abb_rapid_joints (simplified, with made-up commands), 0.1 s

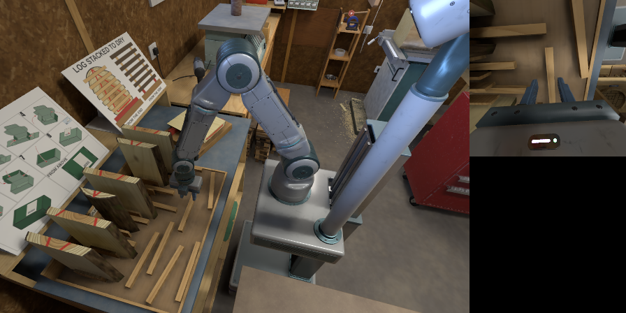R joints -15 28 1 129 -8 20 -68, 440 103 74, 6 -2 -100, -100 -4 -6, 40. Torso joints 599. Base. Camera 160 547 844, 14 -67 -73, -97 -23 2
MoveAbsJ [-15.1,28.3,1.4,129.3,-8.2,19.6,-68.4], v10, fine, tool0;
g_MoveTo 39.9;
Set_torso [598.8];
Set_base [0.0,0.0,0.0];

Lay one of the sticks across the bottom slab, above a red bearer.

MoveAbsJ [-14.0,29.8,4.6,127.2,-5.7,23.2,-68.7], v150, fine, tool0;
Set_base [-0.1,0.0,0.0];
